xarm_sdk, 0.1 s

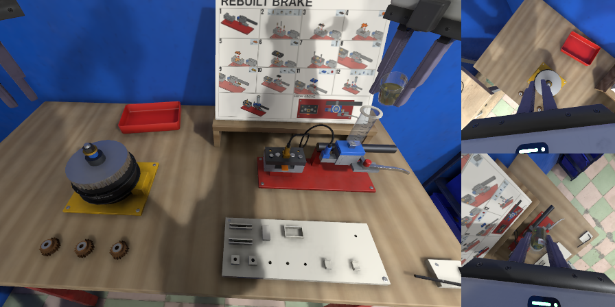R 522 -312 246, 1 -2 -100, -84 -54 0, 41. L 453 343 287, 18 19 -97, 71 -70 -1, 17. Base. Head 0 48. Camera 149 0 481, 67 0 -74, 0 -100 0
right.set_servo_cartesian([522.4, -311.8, 245.7, 180.0, -1.1, -57.6])
right.set_gripper_position(272)
left.set_servo_cartesian([453.2, 343.5, 286.5, -179.7, -14.9, 45.2])
left.set_gripper_position(110)
base.move(0.0, 0.0, 0.0)
head.move(0.0, 47.9)

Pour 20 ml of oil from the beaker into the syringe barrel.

right.set_servo_cartesian([522.4, -311.8, 245.8, 180.0, -1.1, -57.6])
right.set_gripper_position(250)
left.set_servo_cartesian([452.9, 343.7, 286.5, -179.7, -14.9, 45.2])
base.move(0.0, -0.1, 0.0)
head.move(-0.1, 47.9)
